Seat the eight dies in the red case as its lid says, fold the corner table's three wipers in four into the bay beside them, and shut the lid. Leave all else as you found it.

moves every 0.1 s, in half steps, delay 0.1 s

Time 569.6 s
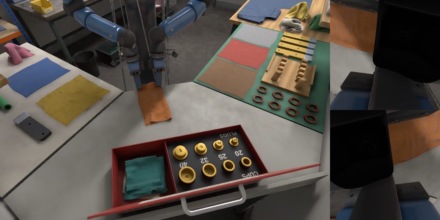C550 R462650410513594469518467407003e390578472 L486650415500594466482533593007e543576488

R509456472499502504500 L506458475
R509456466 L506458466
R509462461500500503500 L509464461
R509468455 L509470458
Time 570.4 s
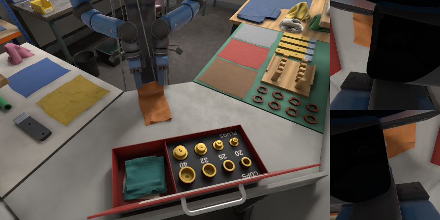C550 R465635394510595470519469407003e402581466 L489636399497595468481531593007e532578487

R510494456516500504500 L510496459517500503500
R509498461517500503500 L509498466518500504500
R507500468518500504500 L506500472518500504500
R507502473518500504500 L505502476517500503500
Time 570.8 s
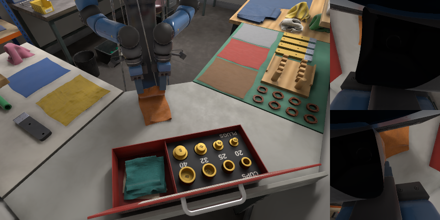C550 R468634384507598481519480404003e412582456 L491635390495598479481519596007e524581476

R506504475518500504500 L505502476517500503500
R506504475520500503500 L506504477520500503500
R506506475520500503500 L506506477520500503500
R506508475518500504500 L505508476517500503500
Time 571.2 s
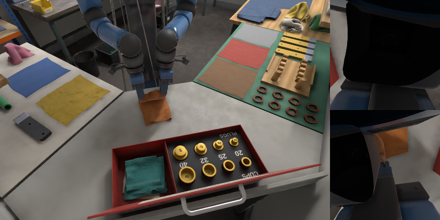C550 R469635378505600495520495402003e420581445 L493635385492599494481505598007e519582465

R506510475518500504500 L505510476517500503500
R506512475518500504500 L506512477518500504500
R507516473518500504500 L505514476518500504500
R509522469518500504500 L506520472517500503500
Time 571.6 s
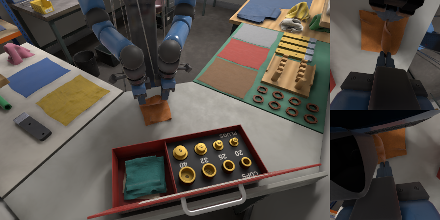C550 R470637372502600510520509402003e427578434 L494638379489599508481491598007e517581453

R507528465518500504500 L506526469517500503500
R507536468514500503500 L507532468514500503500
R507540470510500502500 L507536470510500502500
R504536479506500500500 L504534479506500500500
